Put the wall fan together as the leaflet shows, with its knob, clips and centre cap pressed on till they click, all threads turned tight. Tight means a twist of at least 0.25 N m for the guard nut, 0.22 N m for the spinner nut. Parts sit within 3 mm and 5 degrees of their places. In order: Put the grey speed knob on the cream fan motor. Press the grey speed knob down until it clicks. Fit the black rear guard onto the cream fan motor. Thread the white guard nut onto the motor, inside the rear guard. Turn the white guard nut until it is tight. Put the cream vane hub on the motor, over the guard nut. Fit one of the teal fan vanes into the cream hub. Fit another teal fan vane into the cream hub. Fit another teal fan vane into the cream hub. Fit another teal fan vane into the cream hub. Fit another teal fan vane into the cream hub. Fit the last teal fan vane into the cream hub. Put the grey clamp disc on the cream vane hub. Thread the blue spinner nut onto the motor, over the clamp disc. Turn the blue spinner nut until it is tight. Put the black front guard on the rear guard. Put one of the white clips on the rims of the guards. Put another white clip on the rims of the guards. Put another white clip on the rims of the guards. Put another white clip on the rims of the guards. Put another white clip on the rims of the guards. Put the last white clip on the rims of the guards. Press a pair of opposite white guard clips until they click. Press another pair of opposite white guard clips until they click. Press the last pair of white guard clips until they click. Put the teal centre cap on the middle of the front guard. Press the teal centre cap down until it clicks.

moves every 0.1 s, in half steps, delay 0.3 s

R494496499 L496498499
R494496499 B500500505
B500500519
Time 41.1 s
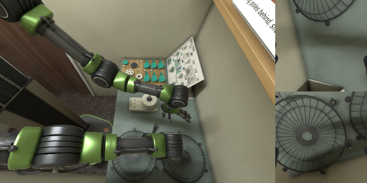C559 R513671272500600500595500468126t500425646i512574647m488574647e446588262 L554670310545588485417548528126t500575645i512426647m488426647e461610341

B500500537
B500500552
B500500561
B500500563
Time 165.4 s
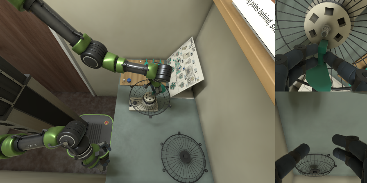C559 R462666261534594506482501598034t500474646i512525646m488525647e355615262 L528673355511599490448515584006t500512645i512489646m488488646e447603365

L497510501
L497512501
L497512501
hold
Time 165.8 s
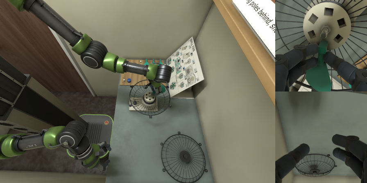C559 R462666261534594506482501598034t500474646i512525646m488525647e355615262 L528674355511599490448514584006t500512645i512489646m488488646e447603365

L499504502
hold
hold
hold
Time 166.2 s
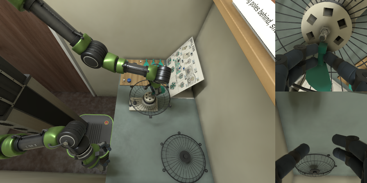C559 R462666261534594506482501598034t500474646i512525646m488525647e355615262 L528676355511599490448515584006t500512645i512489646m488488646e447603365

Lt500494498i500506498m500505498
Lt500499500i500501500m500501500
Lt500501500i500499500m500499500
Lt500502500i500498500m500498500
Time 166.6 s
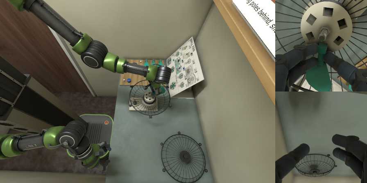C559 R462666261534594506482501598034t500474646i512525646m488525647e355615262 L528676355511599490448515584006t500512645i512489646m488488646e448603365

Lt500503500i500497500m500497500
hold
Lt500502500
Lt500502500
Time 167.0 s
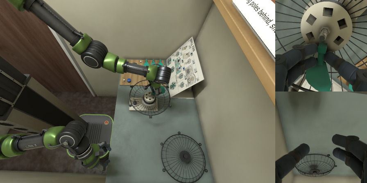C559 R462666261534594506482501598034t500474646i512525646m488525647e355615262 L528676355511599490448515584010t500514645i512486647m488486647e448603365

L497498501
Lt500502500
L497488501499498497500
L496464503497496492500
L495444509497484485500
L497444523493460478500
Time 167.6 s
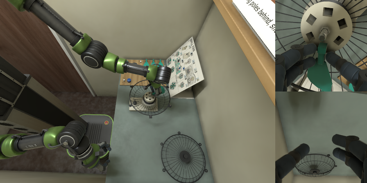C559 R462666261534594506482501598034t500474646i512525646m488525647e355616262 L528676355511599490448515584015t500516645i512485647m488485647e447603365

L499458538490434472500
L498478548484418469500
L498494553480410469500
L499500554477408475500
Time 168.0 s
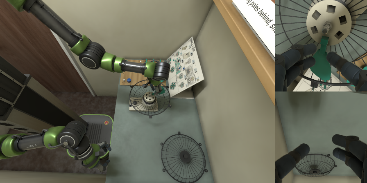C559 R462666261534594506482501598034t500474646i512525646m488525647e355615262 L528669357521597490439521577015t500517645i512485647m488485647e441607368

L502502553475408478500
L502502553475408487500
L502504553473408495500
L504502554473410500500
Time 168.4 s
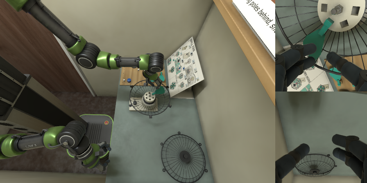C559 R462666261534594506482501598034t500474646i512525646m488525647e355616262 L529667365541591495416539537015t500517645i512485647m488485647e435612373

L505502552472410501500
L506502553474410507500
L506502553475410510500
L506502555476408512500
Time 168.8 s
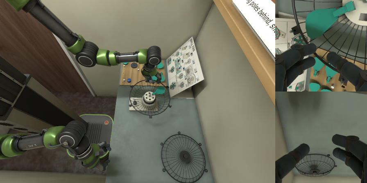C559 R462666261534594506482501598034t500474646i512525646m488525647e355616262 L530668374544590504411544486015t500517645i512485647m488485647e434612377

L504504554476408512500
L505502552477408513500
L505502552479408514500
L506502553479408514500
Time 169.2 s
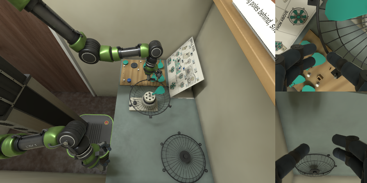C559 R462666261534594505482501598034t500474646i512525646m488525647e355616262 L531669382535593512429535439015t500517645i512485647m488485647e438610381

L506500553482406513500
L506502553485406512500
L506502553486406513500
L506502555489406512500
